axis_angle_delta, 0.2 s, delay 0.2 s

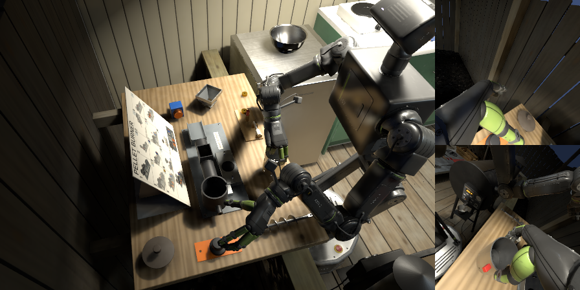R 343 29 112, 0 -2 -100, -10 99 -2, 74, tips 15 4 125, 24 93 125, 6 93 125, -10 40 60, -21 40 55. L 586 332 231, 83 -22 -52, -25 -97 0, 96, tips 15 12 123, 21 -106 124, 4 -106 125, -13 -107 122, -28 -104 102. Base. Camera 651 668 970, -8 -63 -77, -99 14 0

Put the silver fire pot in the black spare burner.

right position: 2.9 1.3 5.1; rotation: -0.02 0.02 -1.00 4.6; gripper: 5.9; thumb: 0.3 4.2 -0.8; index: -0.2 -2.2 -0.1; middle: 0.0 -2.2 -0.3; ring: 0.0 0.1 -0.3; little: 0.0 0.1 -0.2
left position: 0.0 0.0 0.0; rotation: 1.00 -0.02 -0.04 0.1; index: 0.0 0.0 0.0; middle: 0.0 0.0 0.0
base: 0.0 0.0 0.0
